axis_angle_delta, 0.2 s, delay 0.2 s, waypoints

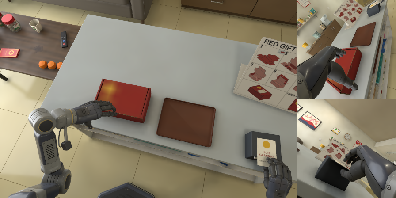R 591 -475 80, 86 23 -46, 44 12 89, 25, tips 15 27 124, 21 67 125, 4 67 126, -12 68 121, -28 70 110. L 457 205 171, 16 -12 -98, -78 60 -20, 96, tips 15 12 123, 21 -106 124, 4 -106 125, -12 -107 122, -28 -104 102. Base. Camera 331 -102 952, 34 20 -92, 42 -90 -4

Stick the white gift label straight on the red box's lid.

right position: 0.0 0.0 0.1; gripper: 1.7; thumb: 0.0 0.3 0.0; index: 0.0 -0.4 0.0; middle: 0.0 -0.6 -0.1; ring: 0.0 -0.5 0.0; little: 0.0 -0.6 0.0
left position: 0.1 -0.1 0.0; thumb: 0.0 0.0 0.1; index: 0.0 0.0 0.0; middle: 0.0 0.1 0.0; ring: 0.0 0.0 0.0; little: 0.0 0.0 0.0
base: 0.0 0.0 0.0
